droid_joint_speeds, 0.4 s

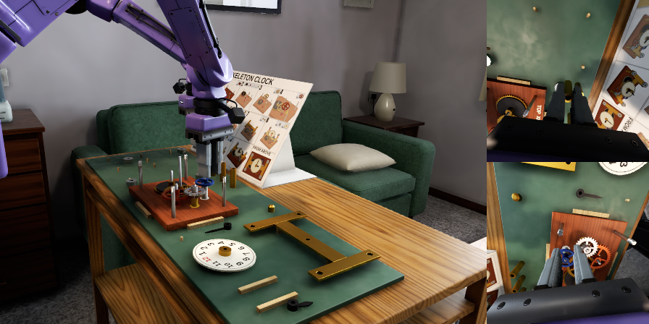R joints 134 1 28 95 137 54 97, 503 -78 899, 0 0 -100, -95 -32 0, 22. L joints 123 10 30 76 -18 -67 -40, 588 144 902, 1 0 -100, 100 1 1, 15. Torso joints 715. Base. Camera 109 -820 1179, 52 80 -30, 84 -54 3

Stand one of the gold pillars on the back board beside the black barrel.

[-0.25, -0.10, -0.08, -0.49, 0.07, 0.19, 0.27, 0.76, 0.36, -0.08, 0.15, 0.46, 0.03, 0.05, 0.34, 1.00, -0.001, 0.000, 0.000, 0.000]
